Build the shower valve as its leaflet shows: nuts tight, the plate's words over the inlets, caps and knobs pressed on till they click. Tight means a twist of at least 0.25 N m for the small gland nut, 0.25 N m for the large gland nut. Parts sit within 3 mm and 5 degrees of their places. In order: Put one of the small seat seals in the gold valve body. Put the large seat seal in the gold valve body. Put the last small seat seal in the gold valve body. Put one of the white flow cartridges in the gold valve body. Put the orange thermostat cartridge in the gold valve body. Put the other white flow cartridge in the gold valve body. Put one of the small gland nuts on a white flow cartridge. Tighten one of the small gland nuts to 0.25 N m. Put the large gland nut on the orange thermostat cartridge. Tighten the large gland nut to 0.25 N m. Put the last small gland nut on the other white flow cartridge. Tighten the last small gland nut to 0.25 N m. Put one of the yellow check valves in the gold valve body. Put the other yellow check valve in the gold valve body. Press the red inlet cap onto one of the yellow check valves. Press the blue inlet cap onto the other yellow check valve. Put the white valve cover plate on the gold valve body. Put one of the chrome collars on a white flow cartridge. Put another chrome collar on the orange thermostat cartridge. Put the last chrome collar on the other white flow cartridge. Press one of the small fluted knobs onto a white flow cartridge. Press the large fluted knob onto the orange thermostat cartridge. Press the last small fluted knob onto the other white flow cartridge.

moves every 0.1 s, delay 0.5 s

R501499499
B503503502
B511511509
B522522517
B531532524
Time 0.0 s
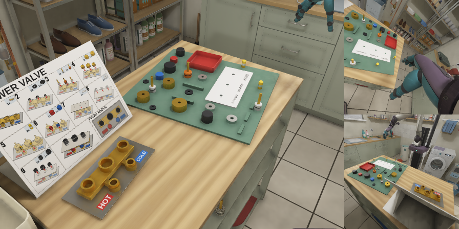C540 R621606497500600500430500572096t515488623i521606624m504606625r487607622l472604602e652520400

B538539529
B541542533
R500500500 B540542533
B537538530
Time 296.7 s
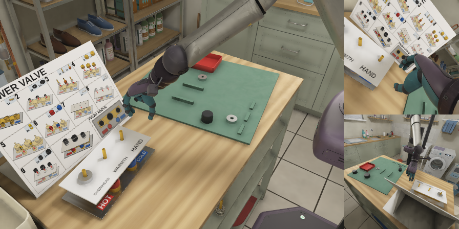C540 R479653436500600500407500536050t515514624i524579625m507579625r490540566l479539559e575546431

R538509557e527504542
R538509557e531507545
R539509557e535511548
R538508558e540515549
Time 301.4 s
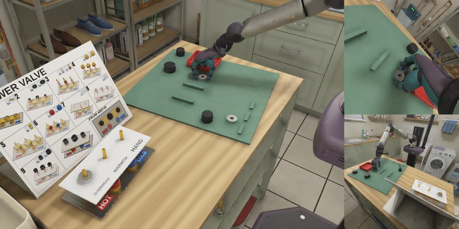C540 R532674520500600500407500536033t515523624i524570625m506570625r490540566l479539559e634580493

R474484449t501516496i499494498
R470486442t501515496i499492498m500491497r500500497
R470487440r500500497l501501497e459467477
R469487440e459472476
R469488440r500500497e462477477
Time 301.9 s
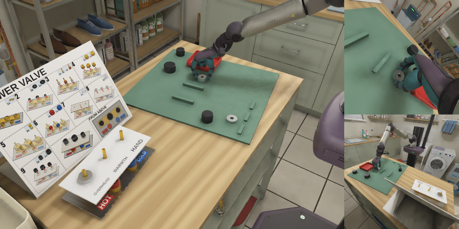C540 R530672517500600500407500536032t515523624i524570626m506570625r490540565l479539559e633576492

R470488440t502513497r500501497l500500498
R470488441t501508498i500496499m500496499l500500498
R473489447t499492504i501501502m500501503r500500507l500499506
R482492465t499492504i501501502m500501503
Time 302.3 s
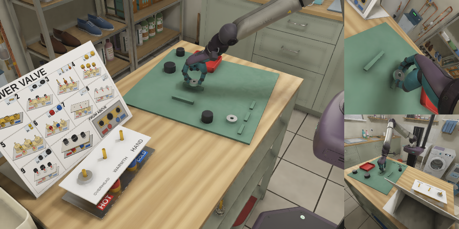C540 R521667499500600500407500535029t515526624i524570625m506569625r490540562l479539556e620564485

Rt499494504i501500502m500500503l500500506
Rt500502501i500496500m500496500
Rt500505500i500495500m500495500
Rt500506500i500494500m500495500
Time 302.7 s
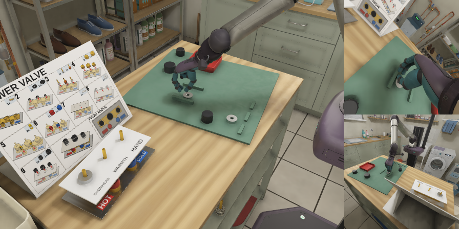C540 R509662475500600500407500535004t516541620i523561623m506559622r490541558l479540553e605557476

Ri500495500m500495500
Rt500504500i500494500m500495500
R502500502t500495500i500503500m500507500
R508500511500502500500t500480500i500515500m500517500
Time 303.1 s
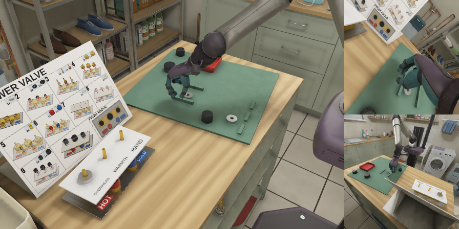C540 R505661469500600500407500536012t515534625i524562626m506560625r490540566l479539560e602556474

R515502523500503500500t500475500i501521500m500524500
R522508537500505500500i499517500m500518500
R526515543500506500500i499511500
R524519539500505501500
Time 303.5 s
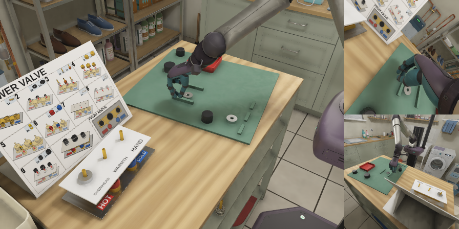C540 R505661469500600500407500536000t515540625i524554626m506553625r490540566l479539560e603556474

R518517529500504501500
R510512516
hold
hold
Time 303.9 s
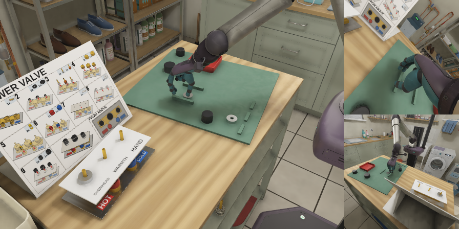C540 R510662478500600500408500539044t515517625i524575626m506577625r490540566l479539560e607557477

hold
hold
hold
R501499500
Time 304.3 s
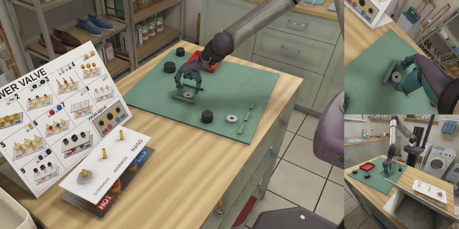C540 R516668487500600500410500543049t515515624i523578626m506578625r490540566l479539560e610559479

R502499500
hold
hold
R501499500
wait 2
R500506499e499508505
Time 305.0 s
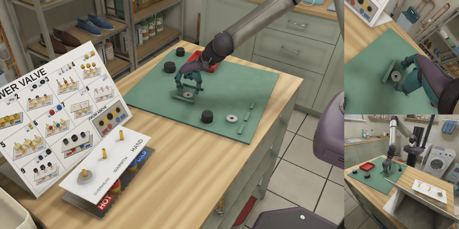C540 R516668488500600500410500543049t515515624i523578626m506578625r490540566l479539560e610559479

R499512498
R500516498
R500513499
R501508499
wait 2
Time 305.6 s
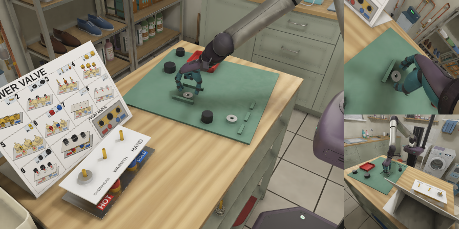C540 R516669488500600500410500543049t515515624i523578626m506578625r490540566l479539560e610559479

hold
Rt500507500i500494500m500495500
R501500500
Ri500494500m500495500
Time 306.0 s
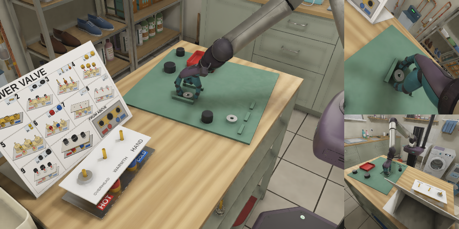C540 R515674488500600500410500543049t515515624i523578626m506578625r490540566l479539560e609563482

Rt500505500i500494500m500495500
R501500499t500504500i500494500m500495500
Rt500504500i500493500m500495500
Rt500499500i500499500m500495500
Ri500500499m500495500
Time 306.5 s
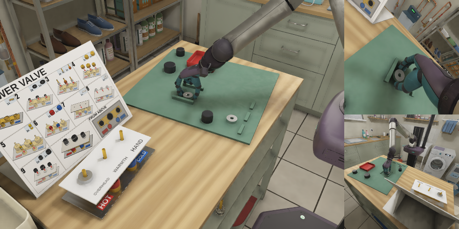C540 R516674488500600500410500543039t515520625i523573626m506574625r490540566l479539560e609564482

Rt500506499i500494499m500498499
R500497500t501516497i499490498m500496498r500500497l500500498
R500484499
R498469497t501517496i499491498m500495498r500500497l501500497e504478488
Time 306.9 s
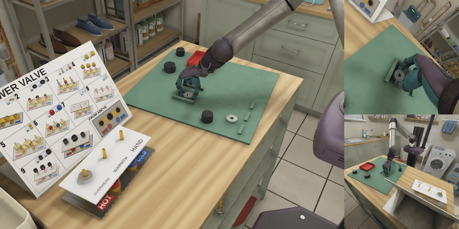C540 R516674488500600500410500543032t515522625i524569626m506569626r490540566l479539560e609564482

R493458489t502517496i499490497r500500497l501501497e504474484
R487457479r500500497
R477465466m499494498r500500497l500500498
R470476456r500500497l500500498
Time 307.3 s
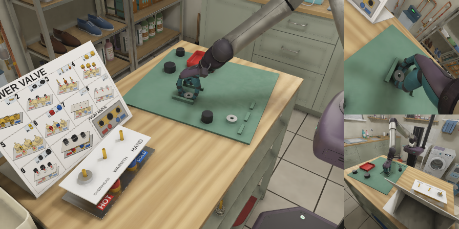C540 R516674488500600500410500543030t515522625i524567626m506567625r490540566l479539559e609564482

R465485449
R464489447m500495498r500501497l500501498
R463491446
R463491446
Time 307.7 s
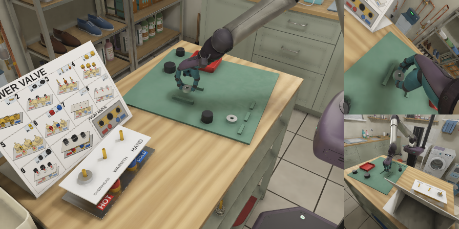C540 R513662485499600500410499543029t515523625i524567626m507567625r490540561l479540556e610556477

R463492446r499501499l500501498
R464492446
R464492447500500500500
R464491447t503517496i498489497r500501499
